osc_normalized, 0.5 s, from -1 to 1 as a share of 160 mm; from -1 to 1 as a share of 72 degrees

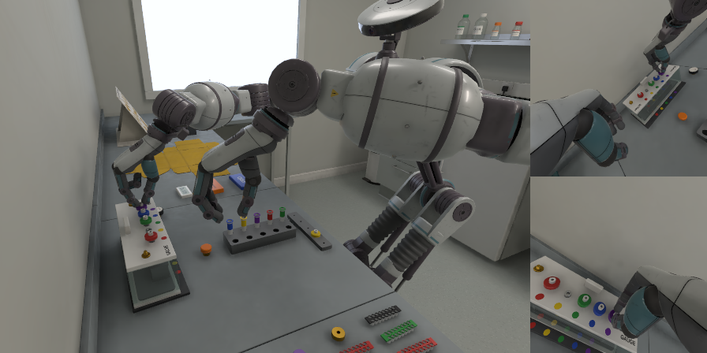R 910 237 153, 1 1 -100, 96 27 1, 0, tips 21 45 152, 25 69 154, 9 55 85. L 684 489 246, 0 0 -100, -100 0 0, 26, tips 22 -35 153, 34 -81 155, 9 -81 155. Base. Camera 704 1020 544, -15 -90 -40, -99 16 1

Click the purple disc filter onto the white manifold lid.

[-0.008, -0.001, 0.036, 0.000, 0.000, 0.000, 1.00, -0.005, -0.010, 0.008, -0.001, 0.017, 0.006, 0.000, 0.000, -0.010, 0.000, 0.000, 0.000, 0.000, 0.000, 0.000, 0.56, 0.000, 0.000, 0.000, 0.000, 0.000, 0.000, 0.000, 0.000, 0.000, 0.000, 0.000, 0.000]
